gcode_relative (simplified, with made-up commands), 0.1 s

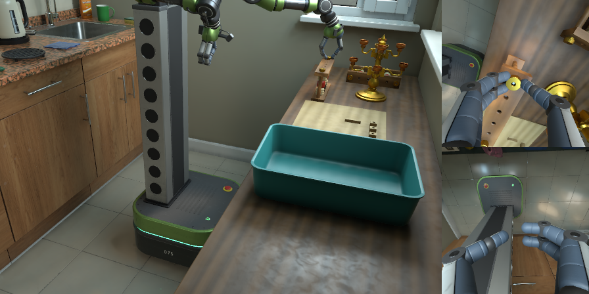R 141 -146 982, -13 -1 -99, 6 -100 1, 19, tips 0 -19 130, 12 18 131, -12 17 130. L 523 469 915, -1 0 -100, 95 31 -1, 16, tips 0 16 145, 12 -17 146, -12 -18 146. Base. Camera 683 -1462 1376, -30 83 -46, 93 35 3

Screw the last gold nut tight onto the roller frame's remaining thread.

T1 G91 G1 X0.0 Y0.0 Z0.0 A0.0 B0.0 C0.0 S19.3
T2 G91 G1 X0.0 Y-0.7 Z-0.1 A0.0 B-0.1 C-11.0 S1.4
